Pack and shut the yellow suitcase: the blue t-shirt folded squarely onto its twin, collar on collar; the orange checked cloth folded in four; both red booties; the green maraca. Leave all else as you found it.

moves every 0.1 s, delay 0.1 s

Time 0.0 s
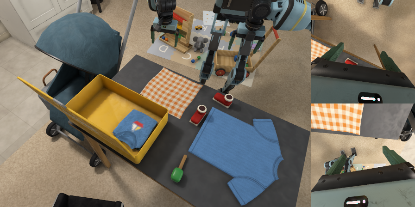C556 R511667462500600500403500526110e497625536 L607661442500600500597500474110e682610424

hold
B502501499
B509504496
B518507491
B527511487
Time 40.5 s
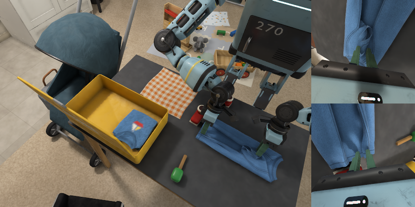C556 R552698349482594472449466421018e513634422 L605696323478591466550541577018e667603300

R506500509506500496500 L507501511508500495500e498494499
R506499509506500496500 L507500512508500495500e498493498
R505497509506500496500e497496497 L507498511508500495500e499493498
R505493509506500496500 L507496512508500495500
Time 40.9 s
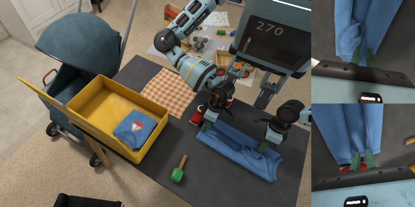C556 R555698353487597480447476418018e513634422 L608696328485596477552527581018e666600300

R504487507507500496500 L506490510509500495500
R504483506508500496500 L505486509510500494500
R503478504508500495500 L504480506509500494500
R502478503507500495500 L503479504508500495500
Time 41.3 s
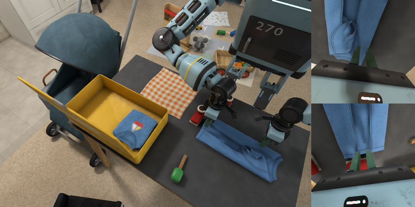C556 R557693356493599490446488417018e511632420 L611692332493599490554512583018e667596299

R500485501505500497500 L501486503
L500495501
hold
L500500500
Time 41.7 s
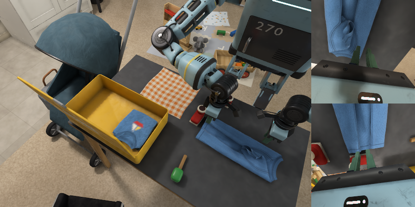C556 R558687357499600497446497416018e510629418 L612686333498600497555504584018e668591298

L500500500500499500500
R501500501500503500500 L498499497500497500500
R503499502500506500500 L496498494501495500500
R504498503500508500500 L495497492501493500500
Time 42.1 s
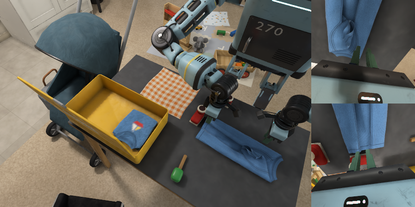C556 R558687357498600497444497417018e510630418 L612686333498600497553504585018e668591298

R505498503500509500503 L494496491500492500500e497495500
R505499504500509500500 L493496491500491500500
R504499504500510499500 L492497492501491500503
R505499504501511499500 L491497492501490500500
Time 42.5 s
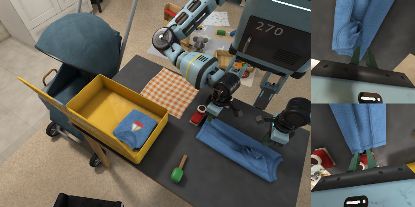C556 R560686358498600498434497425021e511631419 L609684329498600497542503591018e668590298

R505498503501511500500 L491496492500489499500
R505498503500511500500 L490496492500489500500
R504499504500512499503 L489497492501489500500
R505499504501513499500 L489497492501488500500
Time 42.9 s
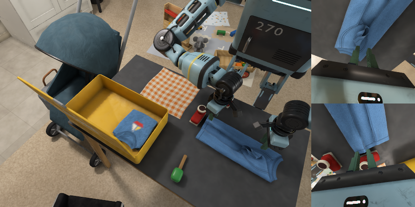C556 R562685360498600499423498437021e513633419 L605683326499600498528502596021e666590298

R505499504501514499500 L488497492500487500500
R504499503500514499500 L487498493500487500500
R503500503500515499500 L486498494501487500503
R503500503500516500500 L486498495501487500500
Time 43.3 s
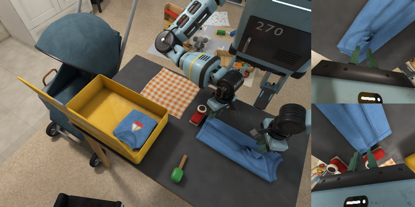C556 R564685361500600499411500454024e514636420 L600682323500600499509501600021e664591298

R502500502500517500500 L486499496501486500500
R502501502500518500503 L484500497500484500500e486501503
R502501502500519500500 L481500499500482500500
R502501502500519500500e504504502 L477500501500482500500
